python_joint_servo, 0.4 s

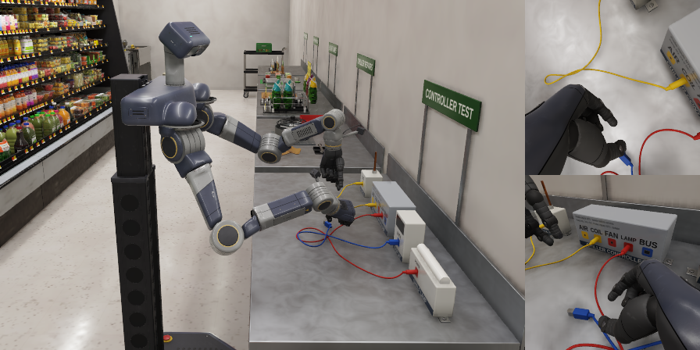R joints 38 39 -56 82 67 -58 11, 563 -55 58, -12 65 -75, 96 26 7, 13, tips 15 27 125, 15 66 126, 6 44 74, -10 40 66, -22 39 60. L joints 7 67 -41 64 36 -115 129, 593 86 126, 13 -54 -83, 8 -83 55, 11, tips 15 -28 125, 15 -65 126, 7 -44 74, -10 -41 66, -21 -39 60. Torso joints 569. Base. Camera 306 -1646 706, 1 95 -30, 100 0 1
right.servo_j([0.669, 0.687, -0.983, 1.426, 1.166, -1.009, 0.193])
right.gripper.move(0.013)
right.move_thumb(0.015, 0.027, 0.125)
right.move_index(0.015, 0.066, 0.126)
right.move_middle(0.006, 0.044, 0.074)
right.move_ring(-0.010, 0.040, 0.066)
right.move_little(-0.022, 0.039, 0.060)
left.servo_j([0.129, 1.164, -0.722, 1.109, 0.635, -2.015, 2.253])
left.gripper.move(0.011)
left.move_thumb(0.015, -0.028, 0.125)
left.move_index(0.015, -0.065, 0.126)
left.move_middle(0.007, -0.044, 0.074)
left.move_ring(-0.010, -0.041, 0.066)
left.move_little(-0.021, -0.039, 0.060)
torso.move(0.569)
base.move(0.000, 0.000, 0.000)

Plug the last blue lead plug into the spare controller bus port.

right.servo_j([0.606, 0.681, -0.988, 1.360, 1.214, -0.988, 0.105])
right.move_index(0.015, 0.067, 0.126)
right.move_middle(0.006, 0.044, 0.073)
right.move_ring(-0.010, 0.040, 0.065)
right.move_little(-0.021, 0.039, 0.060)
left.gripper.move(0.012)
left.move_middle(0.006, -0.044, 0.074)
left.move_ring(-0.010, -0.041, 0.067)
